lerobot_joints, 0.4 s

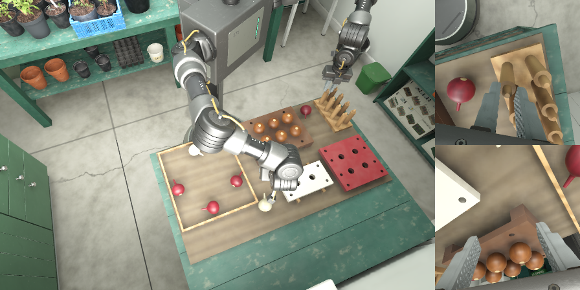R joints 107 36 -125 77 -67 49 2, 534 -303 133, -32 39 -86, -78 -63 0, 68. L joints 112 27 -118 113 -66 11 117, 488 207 133, 0 0 -100, 83 55 0, 19. Torso joints 779. Base. Camera 645 -736 1068, -32 35 -88, 74 67 0
{"right_j1.pos": 106.7, "right_j2.pos": 36.3, "right_j3.pos": -125.1, "right_j4.pos": 77.4, "right_j5.pos": -67.1, "right_j6.pos": 48.6, "right_j7.pos": 2.4, "right_grip.pos": 62, "left_j1.pos": 112.3, "left_j2.pos": 27.4, "left_j3.pos": -118.5, "left_j4.pos": 113.2, "left_j5.pos": -66.2, "left_j6.pos": 11.2, "left_j7.pos": 116.5, "left_grip.pos": 17, "t1.pos": 779.1, "forward.pos": 0.0, "left.pos": 0.0, "turn_left.pos": 0.0}

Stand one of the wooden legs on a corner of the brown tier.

{"right_j1.pos": 106.7, "right_j2.pos": 36.3, "right_j3.pos": -125.1, "right_j4.pos": 77.4, "right_j5.pos": -67.1, "right_j6.pos": 48.6, "right_j7.pos": 2.4, "right_grip.pos": 62, "left_j1.pos": 111.3, "left_j2.pos": 27.3, "left_j3.pos": -118.7, "left_j4.pos": 113.0, "left_j5.pos": -65.8, "left_j6.pos": 10.2, "left_j7.pos": 116.5, "left_grip.pos": 17, "t1.pos": 779.1, "forward.pos": 0.0, "left.pos": 0.0, "turn_left.pos": 0.0}
